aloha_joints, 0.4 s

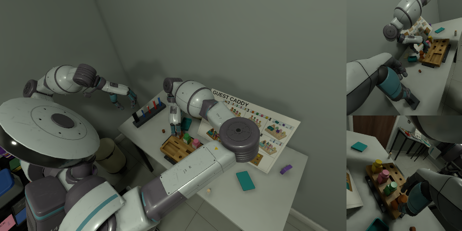R joints 140 27 -101 103 128 -109 -132, 590 -60 912, 0 1 -100, -87 -49 0, 36, tips 22 30 153, 33 86 155, 9 86 154. L joints 151 78 -82 143 99 -73 34, 481 203 1052, 0 0 -100, -81 58 0, 38, tips 22 -29 153, 33 -87 155, 9 -87 155. Torso joints 278. Camera 221 -454 1634, 45 50 -74, 63 -76 -13
[2.635, 1.363, -1.437, 2.492, 1.732, -1.275, 0.586, 0.32, 0.022, -0.029, 0.153, 0.033, -0.087, 0.155, 0.009, -0.087, 0.155, 2.437, 0.476, -1.757, 1.805, 2.228, -1.899, -2.312, 0.30, 0.022, 0.030, 0.153, 0.033, 0.086, 0.155, 0.009, 0.086, 0.154, 0.278]

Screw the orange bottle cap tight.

[2.644, 1.361, -1.430, 2.488, 1.740, -1.280, 0.586, 0.32, 0.022, -0.029, 0.153, 0.033, -0.087, 0.155, 0.009, -0.088, 0.155, 2.476, 0.468, -1.802, 1.806, 2.244, -1.870, -2.331, 0.21, 0.022, 0.037, 0.153, 0.033, 0.079, 0.155, 0.009, 0.080, 0.154, 0.275]
